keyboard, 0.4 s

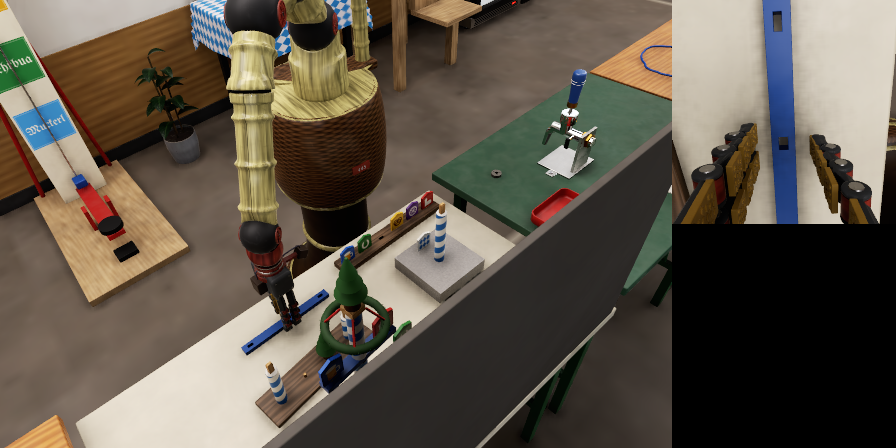R -227 975 711, 0 100 1, -63 -1 78, 46. Base. Camera 1012, -7 69 72, 99 10 0

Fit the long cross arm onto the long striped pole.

> f8
